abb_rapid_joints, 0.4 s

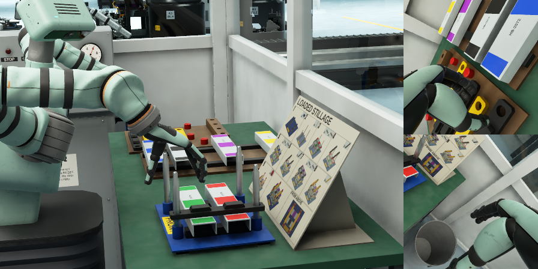R joints 77 147 -66 131 132 -55 22, 334 -445 245, -1 0 -100, 100 0 -1, 81, tips 13 -10 103, 18 89 104, 3 90 105. L joints 71 131 -97 112 118 -25 -18, 339 587 79, -5 20 -98, -99 12 8, 36, tips 13 -14 105, 18 -63 105, 3 -64 105. Torso joints 191. Base. Camera 197 -1641 648, 15 95 -26, 99 -17 -3
T_ROB_R: MoveAbsJ [77.3,146.6,-65.7,130.7,132.0,-54.6,21.6], vmax, fine, tool0;
T_ROB_R: g_MoveTo 80.6;
T_ROB_R: Set_thumb [12.6,-10.4,103.3];
T_ROB_R: Set_index [17.8,89.0,104.3];
T_ROB_R: Set_middle [3.4,89.6,105.3];
T_ROB_L: MoveAbsJ [71.0,130.7,-97.0,111.7,118.0,-24.6,-17.7], vmax, fine, tool0;
T_ROB_L: g_MoveTo 36.5;
T_ROB_L: Set_thumb [12.5,-14.4,104.8];
T_ROB_L: Set_index [17.9,-63.5,105.3];
T_ROB_L: Set_middle [3.0,-63.5,105.4];
Set_torso [191.3];
Set_base [0.0,0.0,0.0];

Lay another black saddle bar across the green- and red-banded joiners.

T_ROB_R: MoveAbsJ [77.3,146.6,-65.6,130.6,132.1,-54.7,21.5], vmax, fine, tool0;
T_ROB_L: MoveAbsJ [89.3,128.6,-117.8,94.5,138.9,-25.3,-40.7], vmax, fine, tool0;
T_ROB_L: g_MoveTo 36.6;
T_ROB_L: Set_thumb [12.7,-14.2,104.8];
Set_torso [190.4];
Set_base [0.0,0.1,0.0];
